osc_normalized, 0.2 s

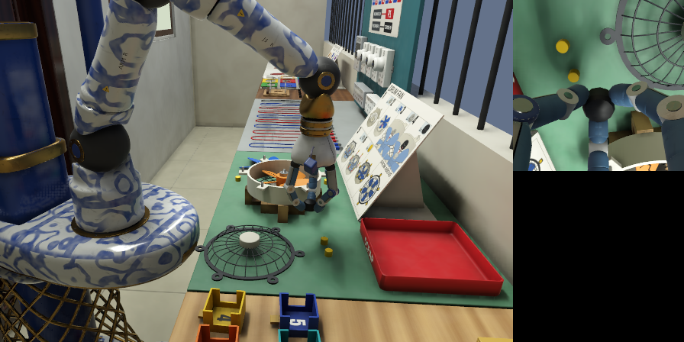R 464 128 902, 0 0 -100, -93 36 1, 22, tips 0 -18 147, 16 9 146, -17 10 146. Base. Camera 612 -569 1256, -33 87 -38, 93 36 1

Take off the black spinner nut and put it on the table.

[0.113, -0.175, -0.107, 0.000, 0.011, -0.307, 0.91, 0.000, 0.000, 0.000, 0.000, 0.000, 0.000, 0.000, 0.000, 0.000, 0.000, 0.000, 0.000]
